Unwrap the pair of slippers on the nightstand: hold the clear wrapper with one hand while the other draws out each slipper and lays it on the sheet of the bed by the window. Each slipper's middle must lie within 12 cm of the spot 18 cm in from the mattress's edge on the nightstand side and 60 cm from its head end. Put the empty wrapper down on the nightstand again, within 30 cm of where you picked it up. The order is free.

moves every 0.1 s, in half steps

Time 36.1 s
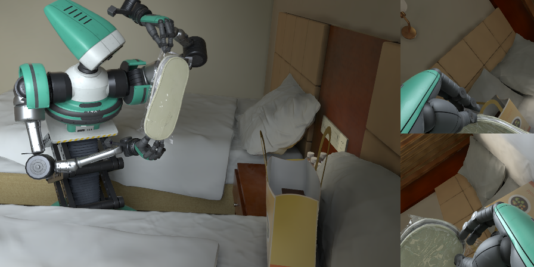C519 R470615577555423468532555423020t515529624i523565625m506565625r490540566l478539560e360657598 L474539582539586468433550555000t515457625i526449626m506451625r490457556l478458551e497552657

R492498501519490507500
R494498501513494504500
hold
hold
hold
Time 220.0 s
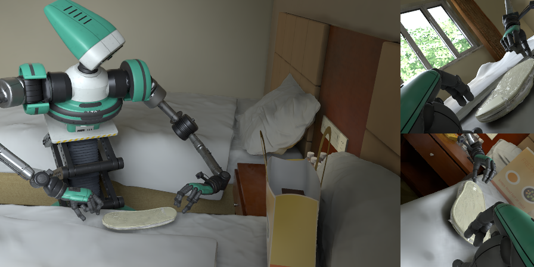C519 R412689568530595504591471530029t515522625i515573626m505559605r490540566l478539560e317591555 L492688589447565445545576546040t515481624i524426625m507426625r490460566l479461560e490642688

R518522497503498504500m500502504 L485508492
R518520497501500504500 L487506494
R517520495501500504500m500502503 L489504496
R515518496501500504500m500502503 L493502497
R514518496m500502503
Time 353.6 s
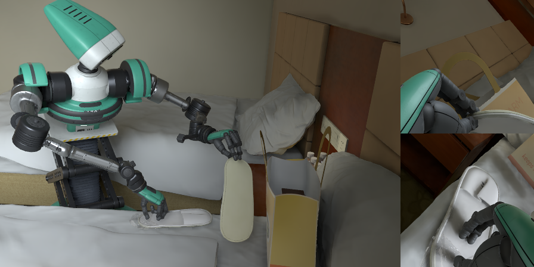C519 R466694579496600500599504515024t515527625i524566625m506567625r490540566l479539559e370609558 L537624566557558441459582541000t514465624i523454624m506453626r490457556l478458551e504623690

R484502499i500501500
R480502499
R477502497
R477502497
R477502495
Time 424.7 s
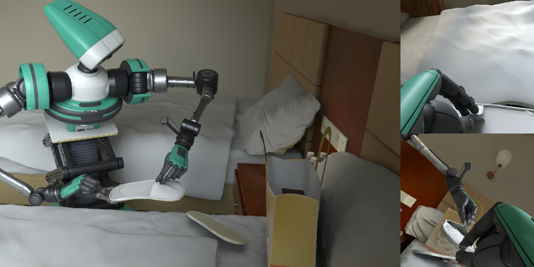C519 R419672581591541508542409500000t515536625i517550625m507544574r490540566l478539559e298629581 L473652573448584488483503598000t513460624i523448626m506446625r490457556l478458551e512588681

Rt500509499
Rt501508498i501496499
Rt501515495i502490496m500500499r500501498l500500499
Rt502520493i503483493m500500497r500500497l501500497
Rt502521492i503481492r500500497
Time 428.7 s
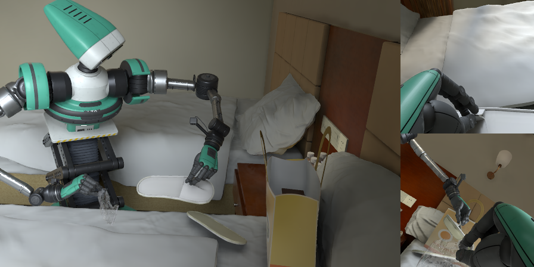C519 R419672581591541508542409500000t515537626i517550625m507545563r490543556l478542551e298629581 L499650570448584488483503598000t513460624i523448626m506446625r490457556l478458551e512592681

hold
hold
hold
hold
hold
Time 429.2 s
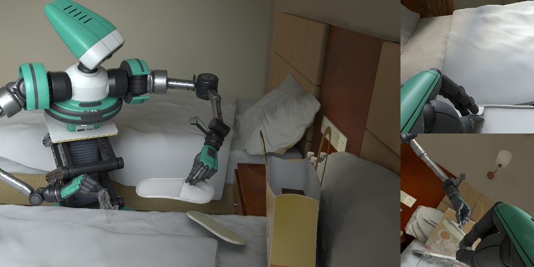C519 R419672581591541508542409500000t515537626i517550625m507545563r490543556l478542551e298629581 L499650570448584488483503598000t513460624i523448626m506446625r490457556l478458551e512592681

hold
hold
hold
hold
hold
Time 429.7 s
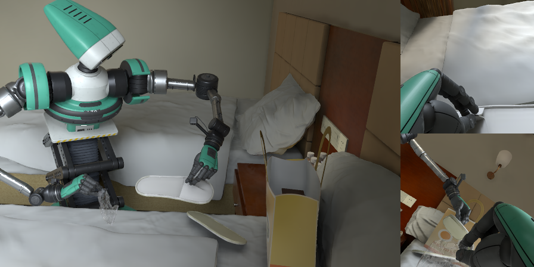C519 R419672581591541508542409500000t515537626i517550625m507545563r490543556l478542551e298629581 L499650570448584488483503598000t513460624i523448626m506446625r490457556l478458551e512592681

hold
hold
hold
hold
hold
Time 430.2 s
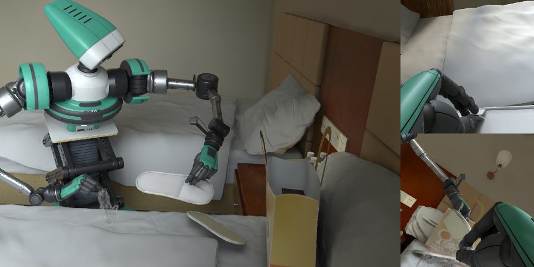C519 R419672581591541508542409500000t515537626i517550625m507545563r490543556l478542551e298629581 L499650570448584488483503598000t513460624i523448626m506446625r490457556l478458551e512592681

hold
hold
hold
hold
hold
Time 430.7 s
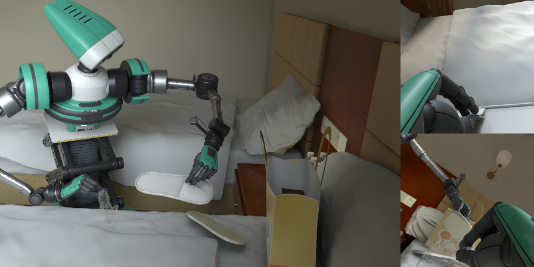C519 R419672581591541508542409500000t515537626i517550625m507545563r490543556l478542551e298629581 L499650570448584488483503598000t513460624i523448626m506446625r490457556l478458551e512592681

hold
hold
hold
hold
hold
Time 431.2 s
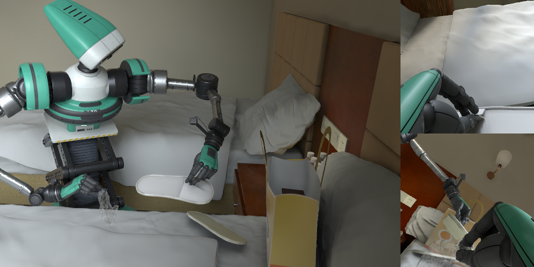C519 R419672581591541508542409500000t515537626i517550625m507545563r490543556l478542551e298629581 L499650570448584488483503598000t513460624i523448626m506446625r490457556l478458551e512592681

hold
hold
hold
hold
L490508498501500496500e501490494
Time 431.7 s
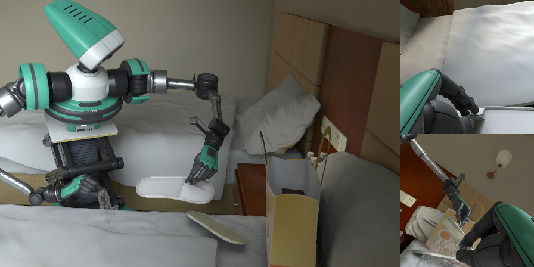C519 R419672581591541508542409500000t515537626i517550625m507545563r490543556l478542551e298629581 L499650570448584488483503598000t513460624i523448626m506446625r490457556l478458551e512592681

L479516493500500490500
L470524490502498486500
L466528489501498484500
L462530490501500484500
L462530490501500484500
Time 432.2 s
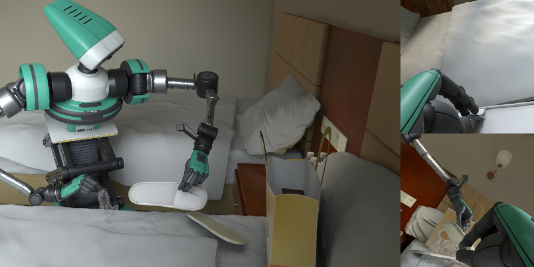C519 R419671581591541508542409500000t515537626i517550625m507545563r490543556l478542551e297629581 L492657568458590489483504598000t513460624i523448626m506446625r490457556l478458551e512589677

R500500500 L462530488501498484500
L462530488501498482500
L464530489501500484500e494482460
L468530491500500486500
L474530492500498490500
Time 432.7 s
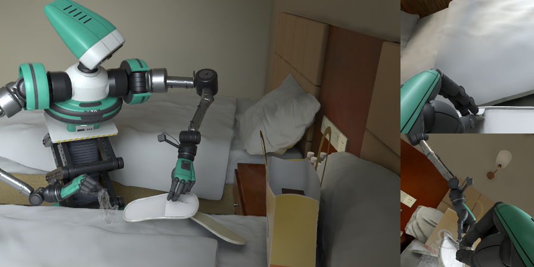C519 R419671581591541507542409500000t515537626i517550625m507545563r490543556l478542551e298628581 L483665565472595490483505598000t513460624i523448626m506446625r490457556l478458551e511585668

L483532495501498492500
L493530495
L498530498
L498530498
L498530498
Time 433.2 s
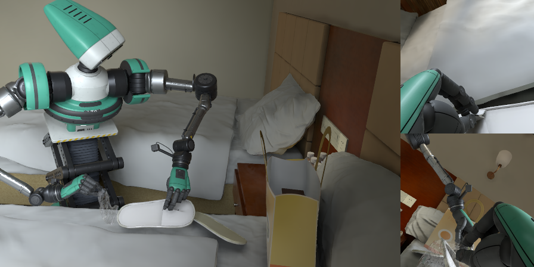C519 R419672581591541508542409500000t515537626i517550625m507545563r490543556l478542551e298629581 L481673564475596490482505598000t513460624i523448626m506446625r490457556l478458551e511590665

L498530498
L498528498
L498526498
L500520500
L500510500
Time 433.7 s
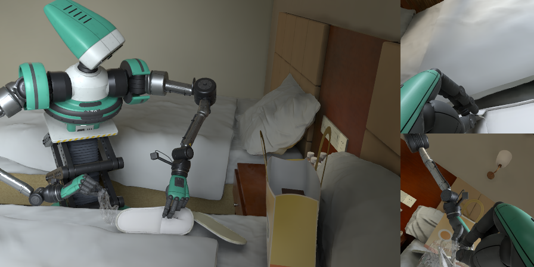C519 R419672581591541508542409500000t515537626i517550625m507545563r490543556l478542551e298628581 L480680563475596490483505598000t513460624i523448626m506446625r490457556l478458551e510594662

hold
hold
L500500500
hold
hold
L498500500490500498500
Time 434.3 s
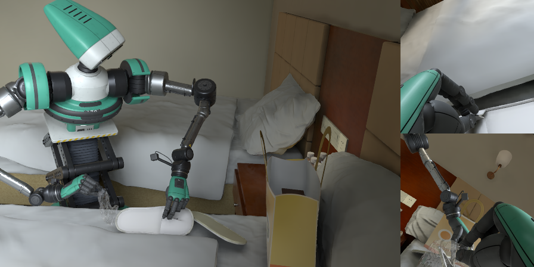C519 R419672581591541508542409500000t515537626i517550625m507545563r490543556l478542551e298629581 L480681563475596490482506598000t513460624i523448626m506446625r490457556l478458551e510595662

L498504502479500497500
L499506504473498496500
L500504502471498496500
L500506502473498496500
L500506502473498496500
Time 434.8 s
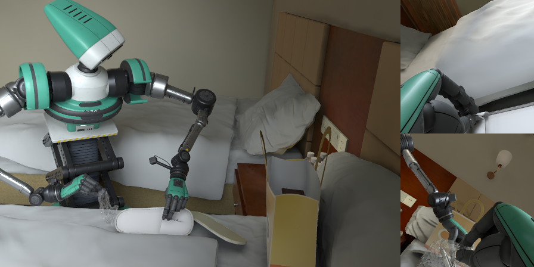C519 R419672581591541508542409500000t515537626i517550625m507545563r490543556l478542551e298628581 L480682562479592468482529594000t513460624i523448626m506447625r490457556l478458551e509608673

L498506502473498496500
L500508502471498494500
L500508502471498494500
L502510502475498496500
L506512501486498498500
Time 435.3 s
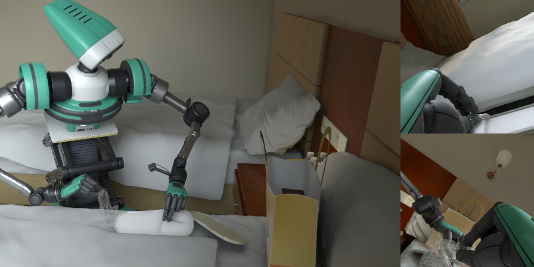C519 R419672581591541508542409500000t515537626i517550625m507545563r490543556l478542551e298629581 L480684562483583447483550585000t513460624i523449626m506447625r490457556l478458551e502626685

L510514498494500499500
L512512496
L510512496
L506508497
hold
